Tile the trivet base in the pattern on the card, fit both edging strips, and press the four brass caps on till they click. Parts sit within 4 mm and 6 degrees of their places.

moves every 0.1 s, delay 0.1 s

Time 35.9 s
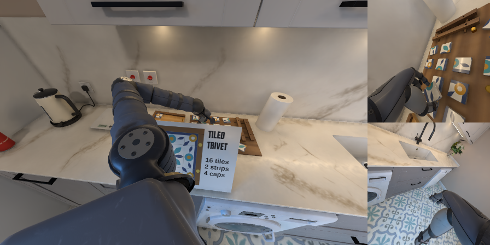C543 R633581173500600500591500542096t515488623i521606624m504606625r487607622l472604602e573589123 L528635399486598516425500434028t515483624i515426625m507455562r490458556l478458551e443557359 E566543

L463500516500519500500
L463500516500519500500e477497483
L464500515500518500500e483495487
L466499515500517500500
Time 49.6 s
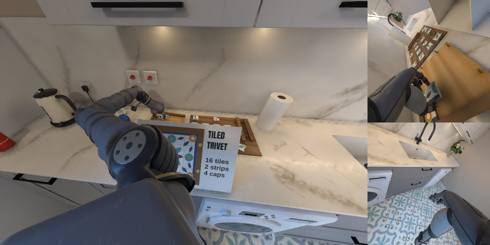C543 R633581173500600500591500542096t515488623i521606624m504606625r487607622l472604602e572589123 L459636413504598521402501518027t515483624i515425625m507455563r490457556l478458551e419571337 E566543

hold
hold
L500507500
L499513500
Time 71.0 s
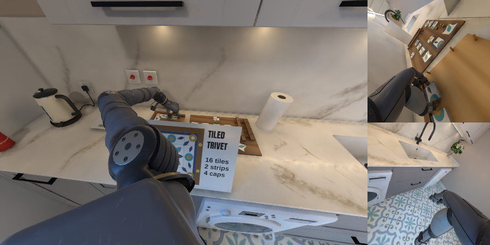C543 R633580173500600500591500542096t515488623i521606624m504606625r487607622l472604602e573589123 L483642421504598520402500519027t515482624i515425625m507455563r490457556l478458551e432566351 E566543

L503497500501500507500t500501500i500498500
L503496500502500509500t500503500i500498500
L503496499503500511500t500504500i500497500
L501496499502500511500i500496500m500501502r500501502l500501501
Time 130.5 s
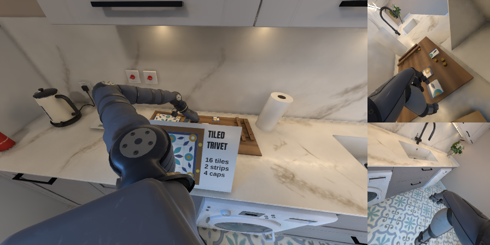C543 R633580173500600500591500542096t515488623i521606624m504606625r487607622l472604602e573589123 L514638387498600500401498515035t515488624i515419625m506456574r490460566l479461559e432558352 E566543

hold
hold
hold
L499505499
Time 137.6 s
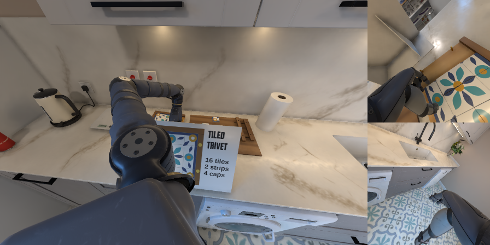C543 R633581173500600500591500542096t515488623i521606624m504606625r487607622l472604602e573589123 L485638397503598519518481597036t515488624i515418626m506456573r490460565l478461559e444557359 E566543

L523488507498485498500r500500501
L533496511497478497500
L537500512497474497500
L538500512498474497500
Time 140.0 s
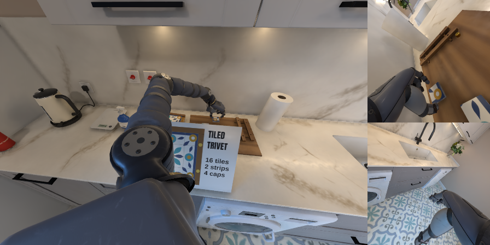C543 R633581173500600500591500542096t515488623i521606624m504606625r487607622l472604602e573589123 L558639420501598521400500503036t515488624i515418626m506456574r490460566l478461559e478557369 E566543

L500511500
L499512500
L499510500
L500506500
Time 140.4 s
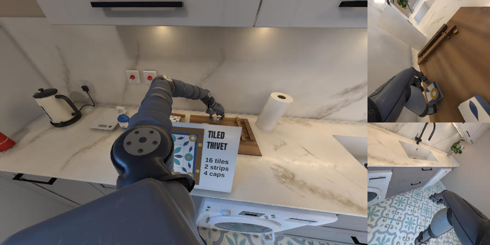C543 R633581173500600500591500542096t515488623i521606624m504606625r487607622l472604602e572589123 L558644420501598521400500503036t515488624i515418626m506456574r490460566l478461559e479559369 E566543

hold
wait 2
Lt500496500i500504500
Lt500495500i500505500
hold
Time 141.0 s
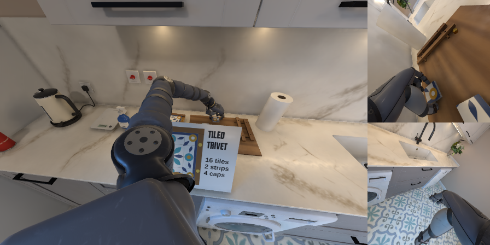C543 R633581174500600500591500542096t515488623i521606624m504606625r487607622l472604602e573589123 L558644420501598521400500503035t515488624i515419626m506456574r490460566l478461559e480560369 E566543

Lt500496500i500505500
Lt500496500i500506500
Lt500501500
Lt500497499i500504499
Lt501491499i501509499m500500498r500500498l501500499
Lt501485498i502513498m500500497r500500497l501500497
Lt501485498i502514498m500500497
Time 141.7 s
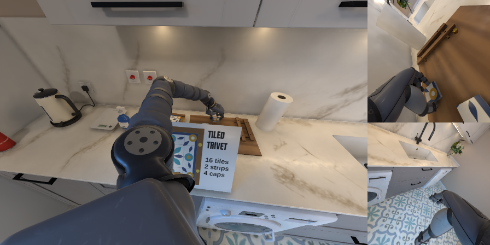C543 R633581174500600500591500542096t515488623i521606624m504606625r487607622l472604602e572589123 L558644420501598521400500503028t515484624i515424625m506456574r490460566l479461559e480560369 E566543

L499499500t501485498i502516497m500500497r500500497l501500497
L499488500m500500497r500500497
L497476499m500500497l501499498
L482474495500501500500m500500497r500500497l500500498
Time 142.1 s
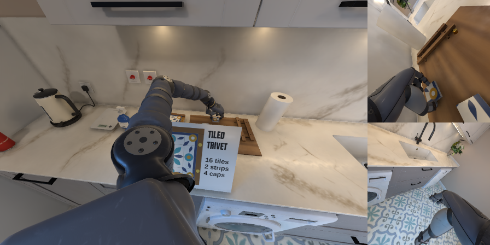C543 R633581173500600500591500542096t515488623i521606624m504606625r487607622l472604602e572589123 L557644420501598521400500504027t515482624i515425626m506456570r490460562l479461556e479559369 E566543

L465480490
L452489488500502500500t501485497m500500497r500499497l500500498
L448497486500503500500
L447500486499503500500m500500497r500499498
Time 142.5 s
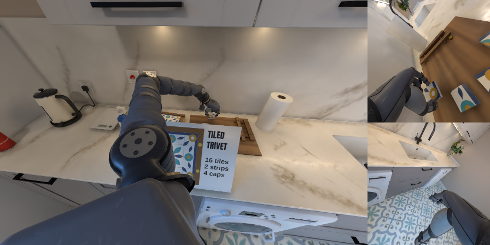C543 R633581174500600500591500542096t515488623i521606624m504606625r487607622l472604602e572589123 L545634417501598521400500505027t515483624i515425625m506456566r490460559l479461553e462556367 E566543

L448500486499502500500m500499498r500499498l500499499
L448500485499502500500e454508476
L448500485500503500500e456512474
L448500485500503500500m500500499r499499499l500499499
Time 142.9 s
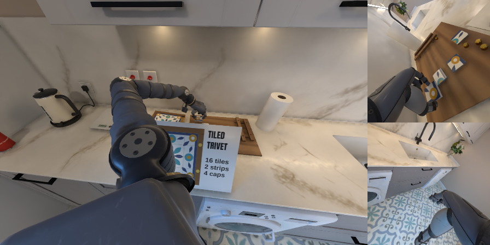C543 R633581173500600500591500542096t515488623i521606624m504606625r487607622l472604602e572589123 L522634410502598521400500509027t515482624i515425625m506455563r490459557l479460552e441557358 E566543

L447500486
L447500486499502500500
L448500486499503501500
L448500486499503501500
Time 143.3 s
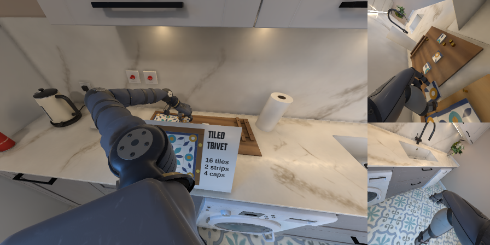C543 R633581173500600500591500542096t515488623i521606624m504606625r487607622l472604602e573589123 L503635404503598521401500512027t515482624i515425625m506455563r490458556l478459551e425561345 E566543

L448500486500502500500
L448500486500502500500
L447500486499503500500
L447501486
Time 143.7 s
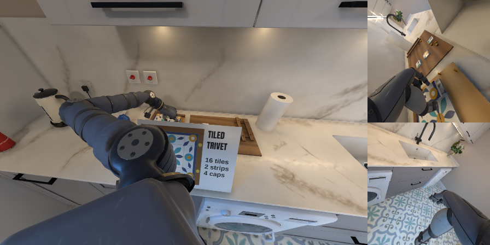C543 R633581173500600500591500542096t515488623i521606624m504606625r487607622l472604602e572589123 L478635397504598521401500516027t515482624i515425625m506455562r490458556l478459551e414563331 E566543

L450502487500502500500
L457504488500502501500
L466505491
L481504495
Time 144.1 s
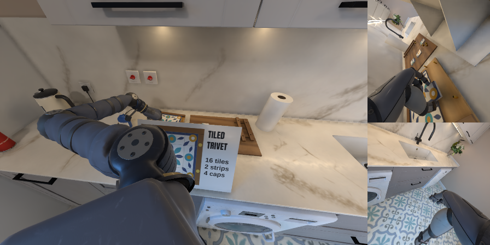C543 R633581173500600500591500542096t515488623i521606624m504606625r487607622l472604602e573589123 L457635391504598521402500519027t515482624i515425625m506455562r490458556l478459551e408565319 E566543

L493502498
hold
hold
L500506501
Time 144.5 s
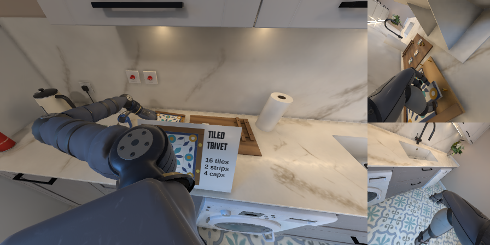C543 R633581173500600500591500542096t515488623i521606624m504606625r487607622l472604602e573589123 L452636390504598521402500519027t515482624i515425625m506455562r490458556l478459551e407566316 E566543

L500512501
L500514500
L501511500
L501507502
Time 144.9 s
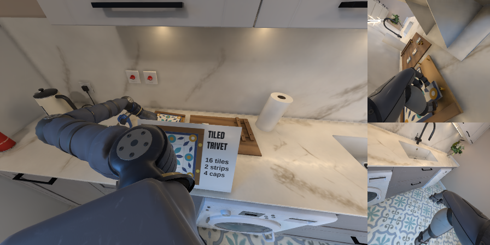C543 R633581173500600500591500542096t515488623i521606624m504606625r487607622l472604602e573589123 L452640390504598520402500519027t515482624i515425625m506455562r490458556l478459551e407568317 E566543

L501502503
L501500502
hold
hold
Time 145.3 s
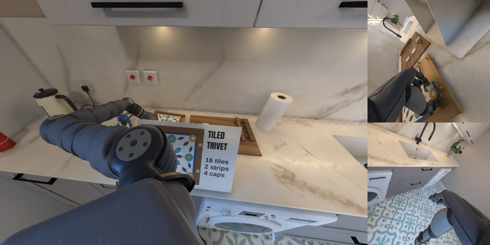C543 R633581173500600500591500542096t515488623i521606624m504606625r487607622l472604602e572589123 L452642391504598520402500519027t515482624i515425625m506455562r490458556l478459551e408569318 E566543

hold
L500499500500500501500t500492499i500508499
L500499500501500503500t499500500i500501500
L502497499501500506500t500502500i500498500
L502496498502500509500t500502500i500497500
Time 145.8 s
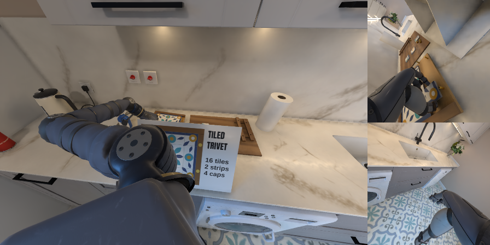C543 R633581173500600500591500542096t515488623i521606624m504606625r487607622l472604602e573589123 L452642391502598521402498519028t515483624i515424626m506455562r490458556l478459551e408568319 E566543

L503495498503500513500t500503500i500496500
L502496498503500514500t500504500i500496500m500501503r500501502l500501501
L494497501502500509500t500503500m500501506r500501503l500501503
L485499503m500500507r500501507l501502506
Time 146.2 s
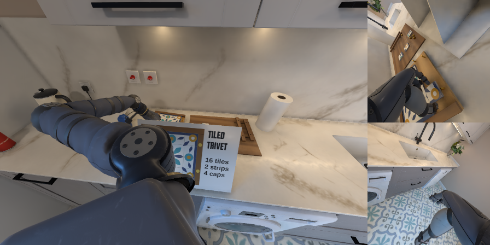C543 R633581173500600500591500542096t515488623i521606624m504606625r487607622l472604602e572589123 L453640391485596524404481519034t515487624i515420626m506456563r490458556l478459551e408559321 E566543

L483500504500500501500m500500506r500501506
L487500502m500500506
L493500501r500500502l500500502
Lr500500502l500500502
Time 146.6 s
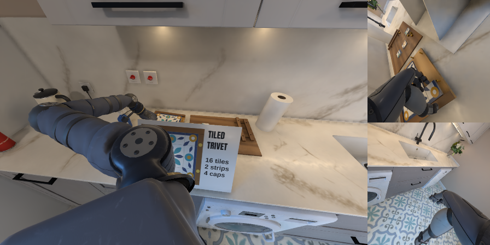C543 R633581173500600500591500542096t515488623i521606624m504606625r487607622l472604602e573589123 L447640392482595525404477519035t515488624i515419626m506456572r490460563l479461557e408558320 E566543

Lr500500502
Lr500500502l501500502
hold
L500498500
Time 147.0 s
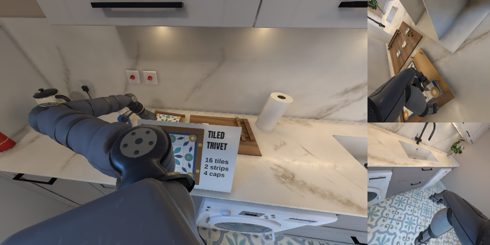C543 R633581173500600500591500542096t515488623i521606624m504606625r487607622l472604602e572589123 L446640392482595525404477519036t515488624i515418626m506456574r490460566l479461559e407559320 E566543

L502494500
L510488498498500500500
L519484495497500499500
L535488491494499499500
